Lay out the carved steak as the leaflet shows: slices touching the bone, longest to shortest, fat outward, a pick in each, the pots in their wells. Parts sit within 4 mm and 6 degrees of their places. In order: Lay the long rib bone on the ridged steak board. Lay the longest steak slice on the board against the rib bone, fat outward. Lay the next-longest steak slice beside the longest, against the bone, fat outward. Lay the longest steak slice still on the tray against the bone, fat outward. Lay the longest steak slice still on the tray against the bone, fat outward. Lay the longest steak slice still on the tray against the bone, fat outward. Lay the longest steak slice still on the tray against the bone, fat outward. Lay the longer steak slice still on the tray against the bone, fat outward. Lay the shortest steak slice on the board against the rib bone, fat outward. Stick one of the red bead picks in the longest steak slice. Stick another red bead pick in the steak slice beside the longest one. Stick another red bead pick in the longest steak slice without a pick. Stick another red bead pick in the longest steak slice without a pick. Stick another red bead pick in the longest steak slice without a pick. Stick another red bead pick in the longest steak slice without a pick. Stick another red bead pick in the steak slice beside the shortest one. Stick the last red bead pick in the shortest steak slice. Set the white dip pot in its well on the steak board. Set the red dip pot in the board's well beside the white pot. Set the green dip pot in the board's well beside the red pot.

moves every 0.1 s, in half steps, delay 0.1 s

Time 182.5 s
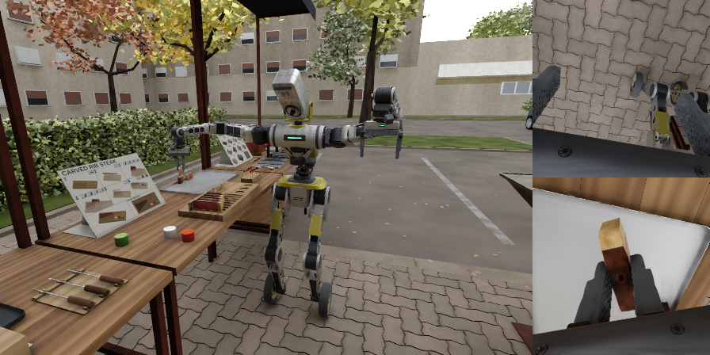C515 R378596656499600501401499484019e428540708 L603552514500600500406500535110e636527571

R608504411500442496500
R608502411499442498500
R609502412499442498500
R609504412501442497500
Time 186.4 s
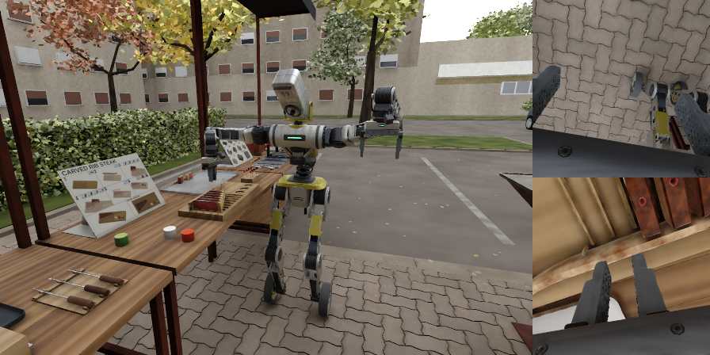C515 R426602622500600500453500412022e420546694 L603552514500600500406500535110e636526571

R437500615500542500500
R437500615502542499500
R435500616502540499500e562470564
R435500616500540500500e560480556
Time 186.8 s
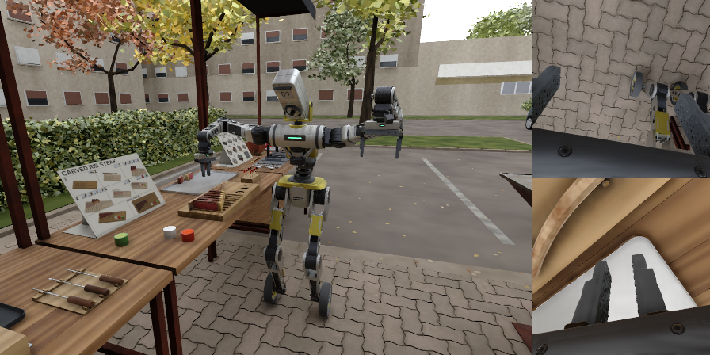C515 R412601647500600500428500430022e433536715 L603552514500600500406500535110e636527571

R437500615500542500500e550488543
R435500616501542502500
R434500614501540502500
R436500613500540500500
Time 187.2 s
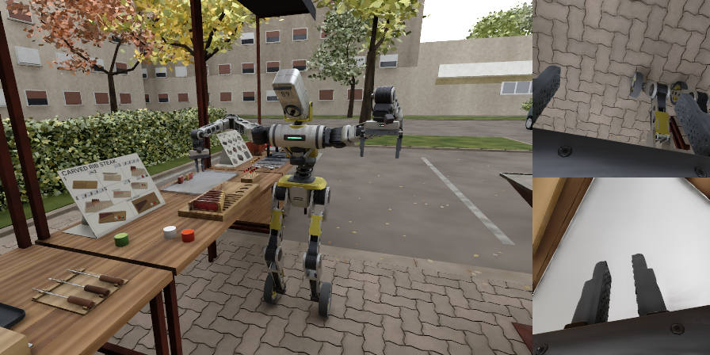C515 R398602672500600499410500456022e445532725 L603552514500600500406500535110e636526571

R437500615502540499500e512502509
R435500616503542501500e503512505
R437500615501542502500
R436500613501540502500
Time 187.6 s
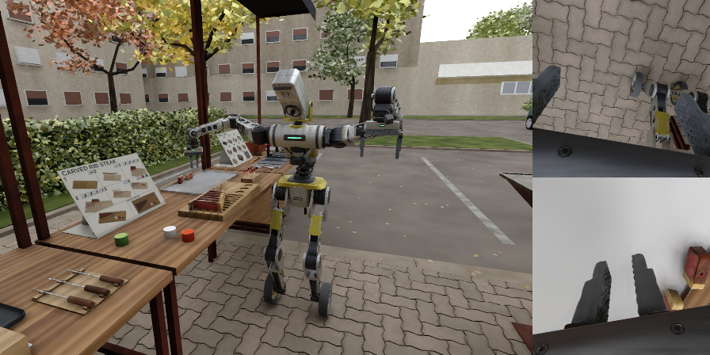C515 R384601697500600500401500485022e448533727 L603552514500600500406500535110e636527571

R436502613502540499500
R440512601502536499500
R449528584501530502500
R464538558501522502500
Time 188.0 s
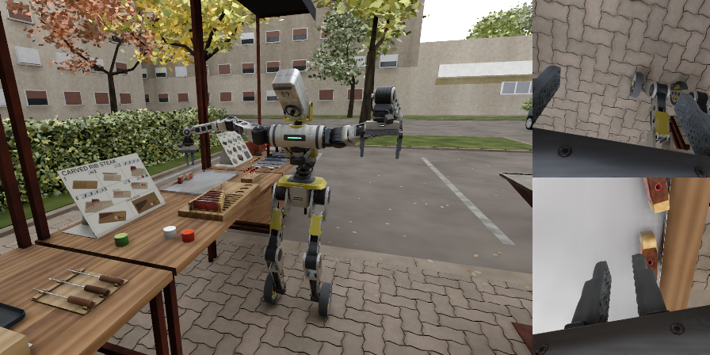C515 R371602721501600499401501515022e442536724 L603552514500600500406500535110e636527571

R480540530
R491530508501502502500
R497514499
hold
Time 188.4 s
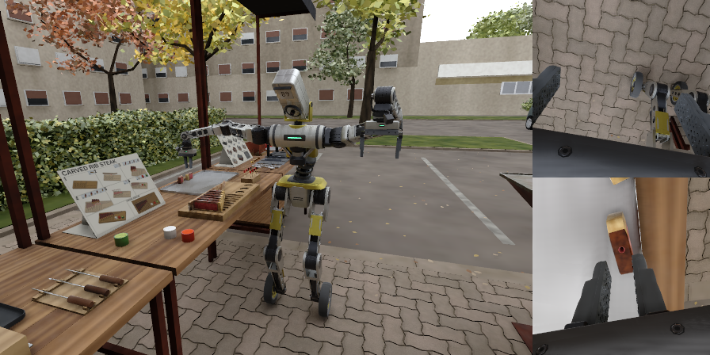C515 R366610730500600499403500525022e436542719 L603552514500600500406500535110e636526571

hold
hold
R499518498502500499512
R499536498
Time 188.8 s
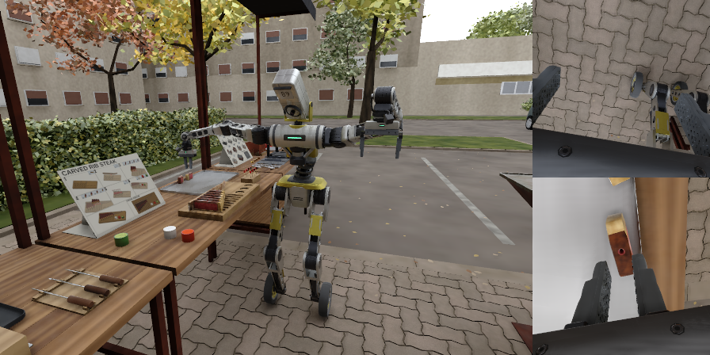C515 R366611730500600500403500525022e437542720 L603552514500600500406500535110e636526571

R498546497
R499548498
R499540498
R500528500
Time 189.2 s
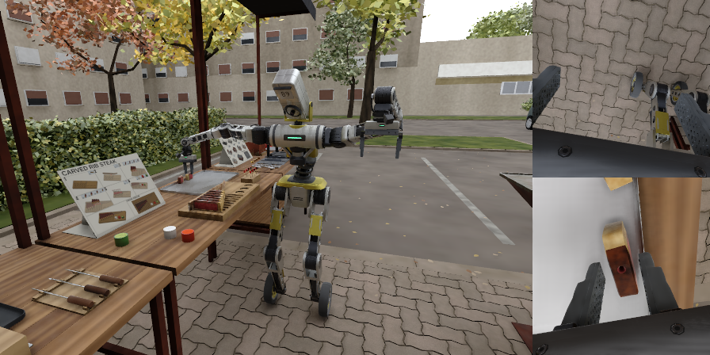C515 R366621729500600500403500525034e435546718 L603552514500600500406500535110e636526571

R500516500
hold
hold
hold
R500498500500502500496
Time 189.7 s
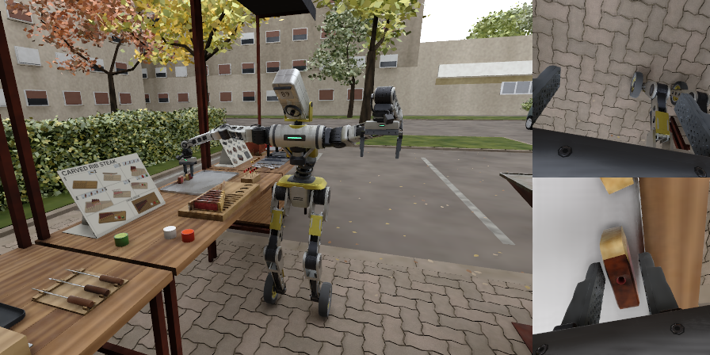C515 R366624729500600500403500525034e434548717 L603552514500600500406500535110e636526571

hold
R500500500500500500496
hold
R500500500500500500496
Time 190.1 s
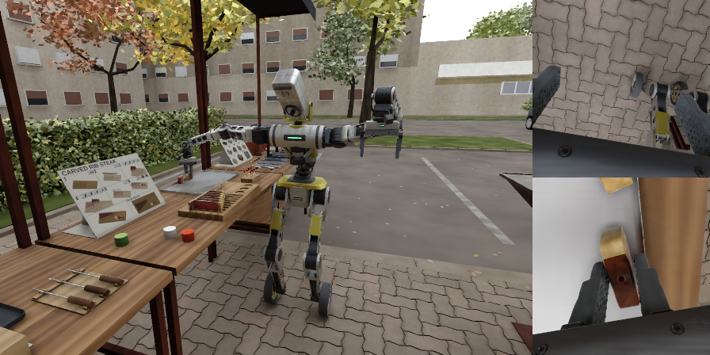C515 R366623729500600500403500525026e434548717 L603552514500600500406500535110e636526571

hold
R500500500500500500496
hold
R500500500500500500496
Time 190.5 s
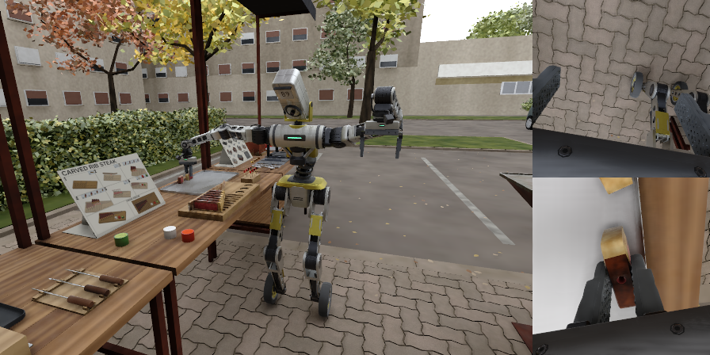C515 R366623729500600500403500525020e434548717 L603552514500600500406500535110e636526571

hold
R500492500500500500496
R500474500e507494508
R501450502
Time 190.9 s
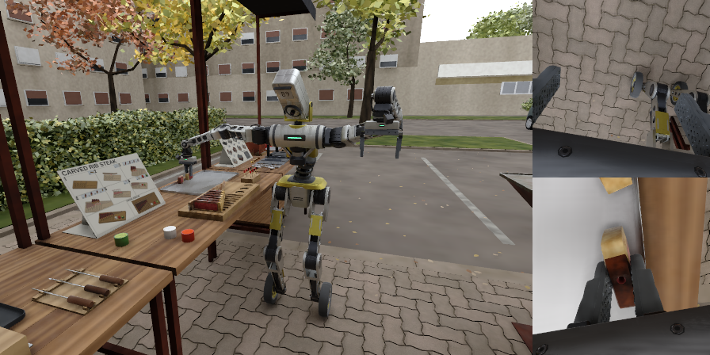C515 R366622729500600500403500525019e434547717 L603552514500600500406500535110e636526571

R501428502
R507414492500496500500
R514410476500490500500
R530424453500482500500
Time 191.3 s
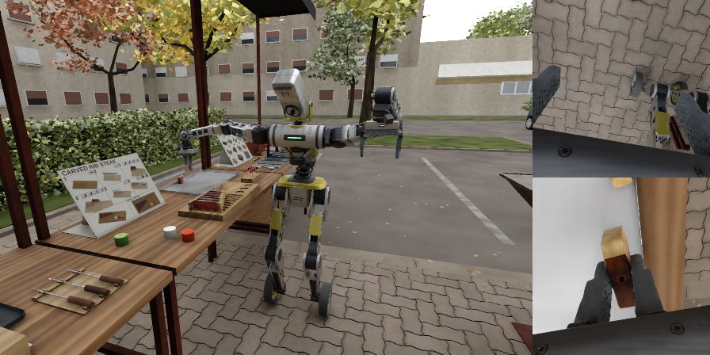C515 R367606728500600501403500523019e437541720 L603552514500600500406500535110e636526571

R548450424499472498500e546464531
R562476402499462498500
R567492392497458499500
R570500389497458499500
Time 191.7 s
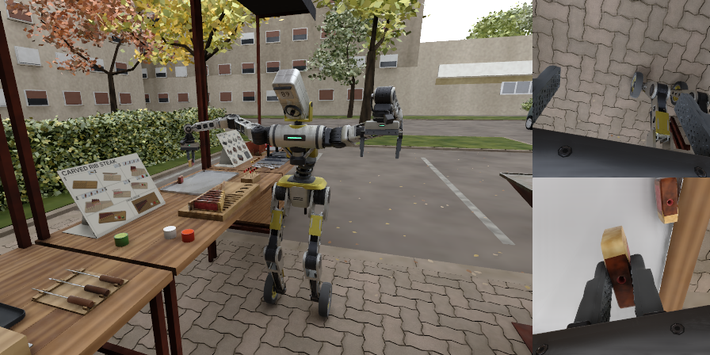C515 R377596711500600501400500500019e446532726 L603552514500600500406500535110e636527571

R572502388499458498500e517492509
R572502388499456498500e506498503
R570502389499456498500e496500498
R570502389499458498500e486500492
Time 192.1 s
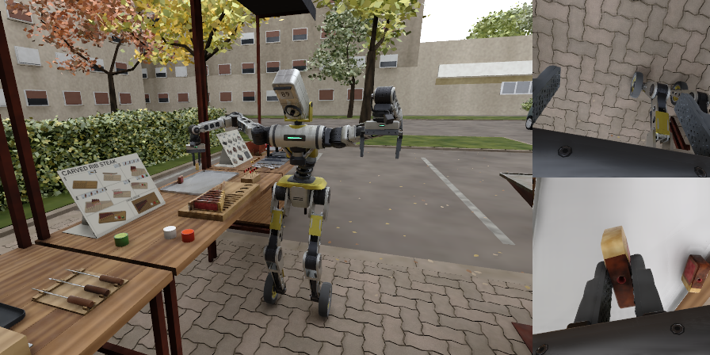C515 R392596687499600501405500469019e451530728 L603553514500600500406500535110e636527571

R571502386499458498500e475502484
R571502386499456498500e464508477
R570502389499456498500e453514467
R570502389499458498500e443520457
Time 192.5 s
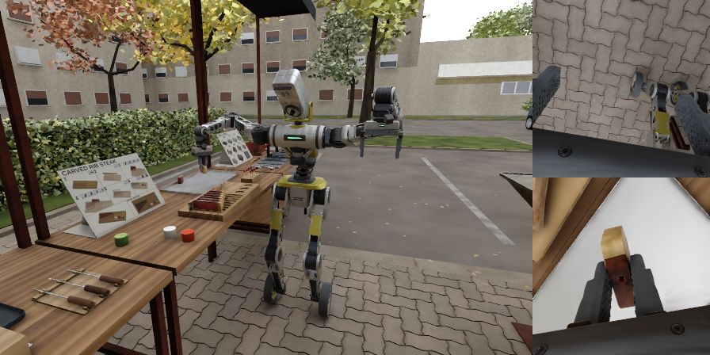C515 R407596663499600501420500440019e445530725 L603552514500600500406500535110e636527571

R570502389499458498500e435528447
R570500389499458498500
R568500389499458498500
R568502389500458500500
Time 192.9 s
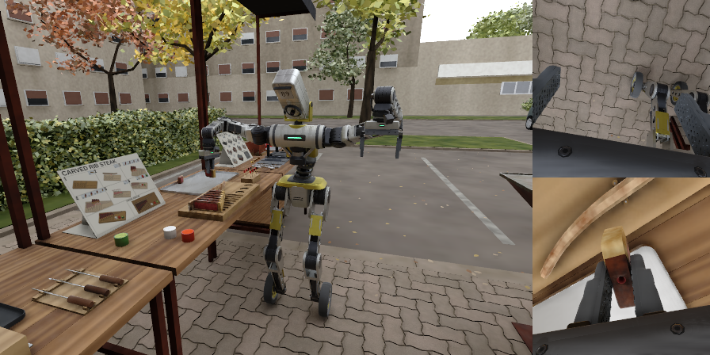C515 R422596639500600501442501418019e431536712 L603552514500600500406500535110e636526571

R569504391498458501500
R558520409497464499500
R539548439499476498500
R519560468500488500500
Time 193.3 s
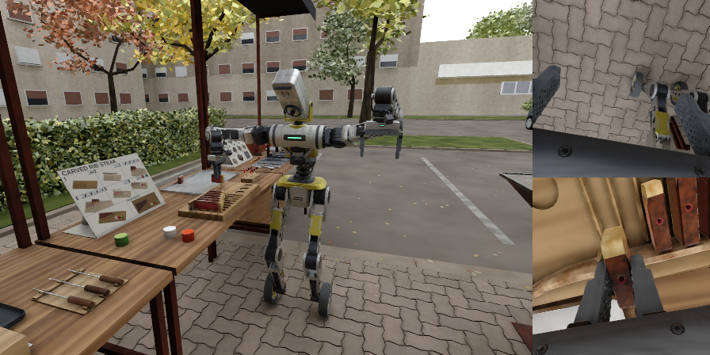C515 R435600618500600500468500405019e418548689 L603553514500600500406500535110e636526571

R507550489
R502530499
hold
R498504501
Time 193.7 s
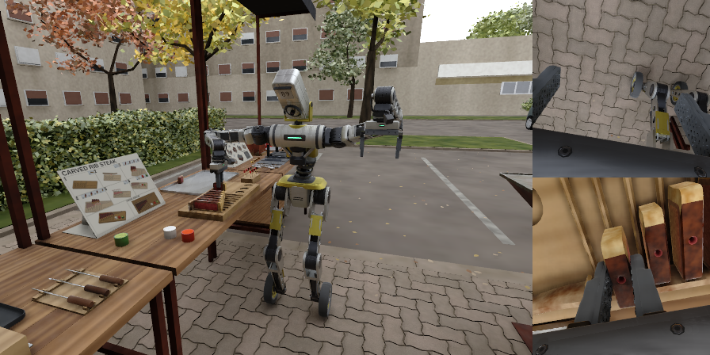C515 R437609615499600500470500404019e417552684 L603552514500600500406500535110e636526571

hold
R500500500
R500506500
R499518498
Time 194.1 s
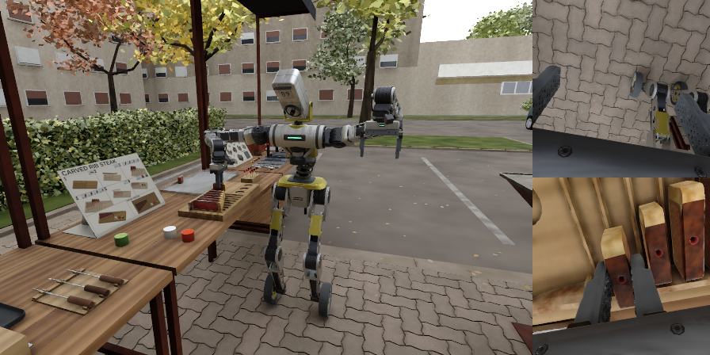C515 R437609615499600500470500404019e417552684 L603552514500600500406500535110e636526571

R496524498
R497524495
R497520495
R498518497
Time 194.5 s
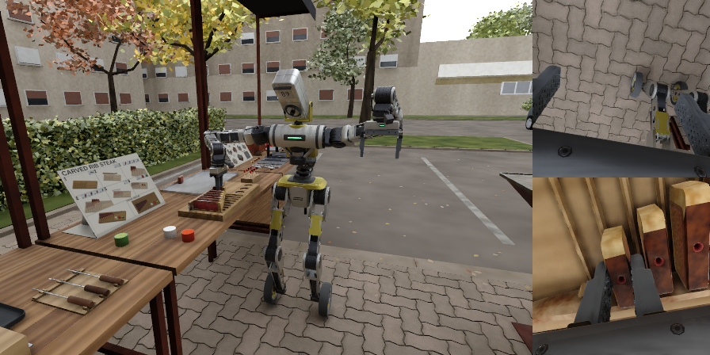C515 R436614614499600500470500404019e417553684 L603552514500600500406500535110e636526571

R495514499
R494510501
R495504503
hold
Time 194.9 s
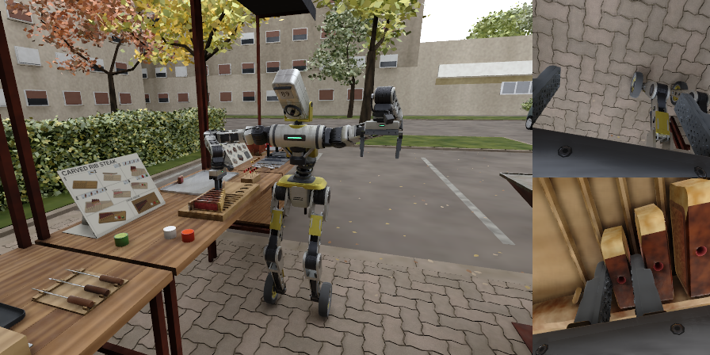C515 R436617614499600500470500404019e417553683 L603552514500600500406500535110e636526571

hold
R500500500500500500500
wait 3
R500500500500500500510
R500500500500500500503
hold
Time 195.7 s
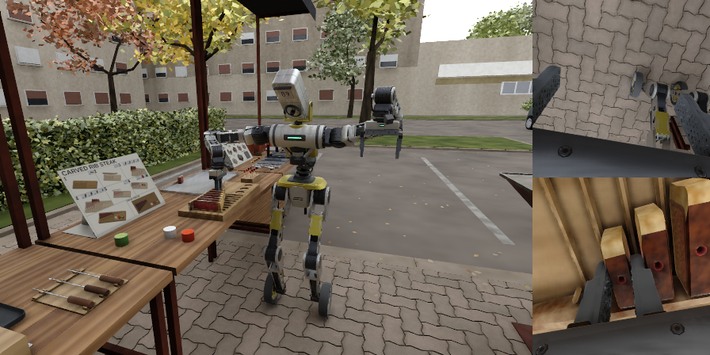C515 R436617614499600500470500404020e417553683 L603552514500600500406500535110e636526571

R498488501
R498472501
R494446506500502500500
R489426513502506499500
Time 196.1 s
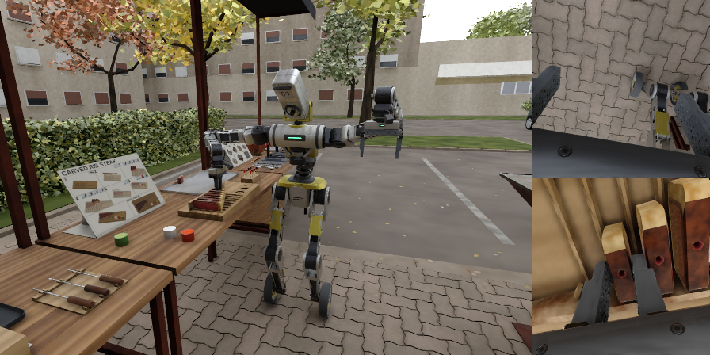C515 R435614614499600500470500404022e417553684 L603552514500600500406500535110e636526571

R467438542500516500500
R439468574500530500500
R422488593500538500500
R420496597500540500500
